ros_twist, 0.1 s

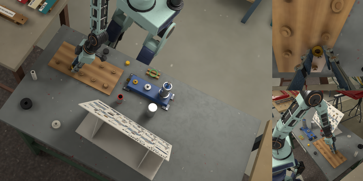R 476 -30 36, 28 -27 -92, 74 67 3, 31. Base. Camera 978 559 1495, -38 -18 -91, -64 75 12

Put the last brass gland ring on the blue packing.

twist: {linear: {x: -0.020, y: 0.018, z: 0.082}, angular: {x: 0.00, y: 0.00, z: 0.00}}
gripper: {position: 0.022}
cmd_vel: {linear: {x: 0.000, y: 0.000}, angular: {z: 0.00}}
